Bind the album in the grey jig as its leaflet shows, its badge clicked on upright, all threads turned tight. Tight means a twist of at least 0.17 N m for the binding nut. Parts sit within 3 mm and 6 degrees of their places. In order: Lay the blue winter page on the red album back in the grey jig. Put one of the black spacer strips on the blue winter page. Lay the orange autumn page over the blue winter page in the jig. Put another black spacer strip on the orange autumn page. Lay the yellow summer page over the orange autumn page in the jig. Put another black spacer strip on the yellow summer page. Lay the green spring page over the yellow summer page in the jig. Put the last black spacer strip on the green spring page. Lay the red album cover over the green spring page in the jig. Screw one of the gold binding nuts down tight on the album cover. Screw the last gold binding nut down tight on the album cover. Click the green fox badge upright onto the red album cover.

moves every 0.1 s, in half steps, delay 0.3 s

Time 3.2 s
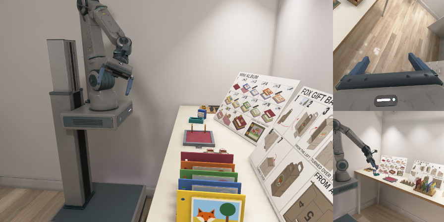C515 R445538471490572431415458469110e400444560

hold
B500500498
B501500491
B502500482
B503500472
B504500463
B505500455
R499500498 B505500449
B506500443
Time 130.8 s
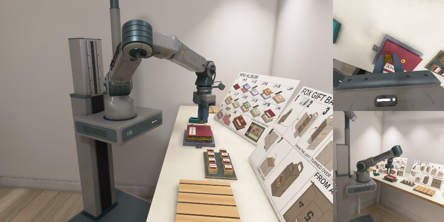C515 R541579485500600500541500409024e476493433

R520510508
R510506505
hold
R501502502
R500504500
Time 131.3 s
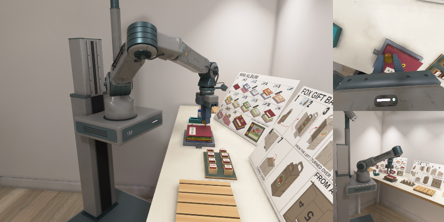C515 R545580487500600500541500409024e480494434

R500508500
R500510500
R500508500
R500506500
hold
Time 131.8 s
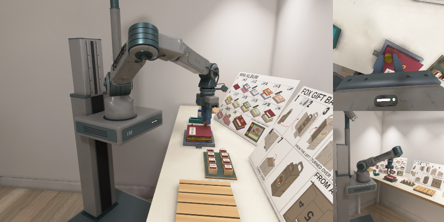C515 R545581487500600500541500409024e481495434

hold
hold
R500500500501520502500
R500502500501558502500
R502504499500584500500
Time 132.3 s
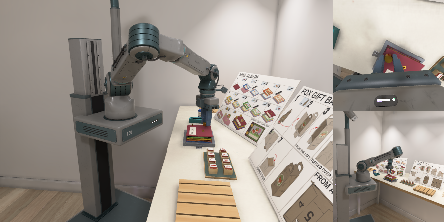C515 R545583487500600500541500409024e481495434

R502504499500592500500
R502504499501592502500
R500504500501592502500
R500502500498594501500
R502502499498594501500
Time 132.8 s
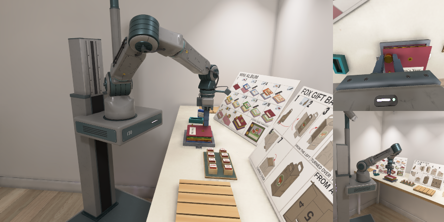C515 R545583487500600500479500402024e481489438

R500504500498592501500
R500504500498592501500
R500502500498592501500
R502502499500592500500
R502504499500592500500
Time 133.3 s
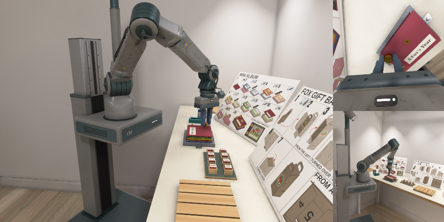C515 R545583487500600500412500453024e482479447

R502504499499594503500
R502502499499594503500
R502502499498592501500
R502502499497592499500
R502502499500592500500
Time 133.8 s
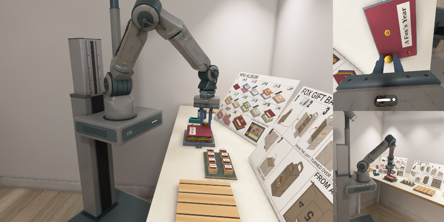C515 R545583487499600500407499537024e483470457

R502502499500592500500
R502504499498592501500
R502504499498592501500
R502502499498592501500
R502504499498594501500
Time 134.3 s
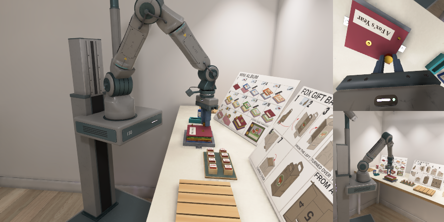C515 R544583487500600500476499597023e485462471

R501504497498594501500
R501504497498592501500
R501504497498592501500
R501502497499592503500
R501504497499592503500
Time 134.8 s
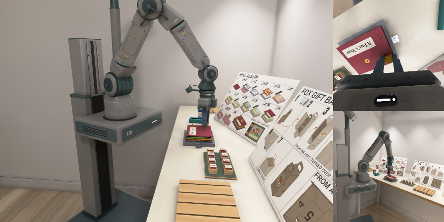C515 R544583488500600501552499585023e486459479

R501504497498592501500
R501504497498592501500
R501502497499592503500
R501504497499594503500
R501504497498594501500
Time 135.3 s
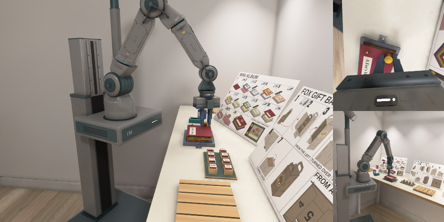C515 R545583488501600500599499516023e488457488

R501504497498592501500
R501504497499592503500
R501504497499592503500
R501504497498592501500
R501502497500592500500
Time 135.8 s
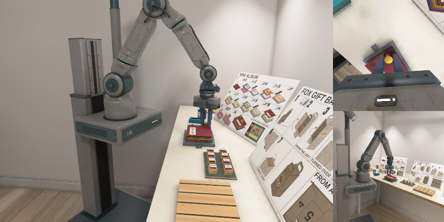C515 R545583488500600500575500434023e490456496

R501504497500584500500
R501504497498550501500
hold
R501504497500502500500
hold
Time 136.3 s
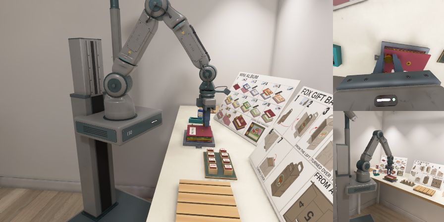C515 R545583487500600500505500400023e491457503

hold
R502502499500454500512
R502502499500410500500
R500502500500392500500
R498500501502392499500
R498500501502394499500
